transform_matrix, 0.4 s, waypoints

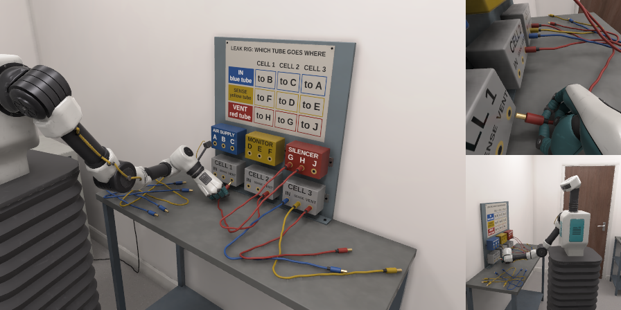R 560 -396 12, 58 -24 -78, -52 -84 -12, 0, tips 15 37 106, 19 54 108, 7 45 63, -10 43 56, -22 42 51. Base. Camera -539 -893 636, 86 36 -36, 39 -92 1
matrix: 0.629 -0.523 0.575 0.560 -0.479 -0.844 -0.242 -0.396 0.612 -0.123 -0.781 0.012; gripper: 0.000; thumb: 0.015 0.037 0.106; index: 0.019 0.054 0.108; middle: 0.007 0.045 0.063; ring: -0.010 0.043 0.056; little: -0.022 0.042 0.051
base: 0.000 0.000 0.000

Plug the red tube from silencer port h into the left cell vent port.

matrix: 0.628 -0.523 0.576 0.570 -0.480 -0.843 -0.243 -0.400 0.612 -0.124 -0.781 0.014; thumb: 0.018 0.041 0.105; index: 0.020 0.048 0.105; little: -0.021 0.041 0.051
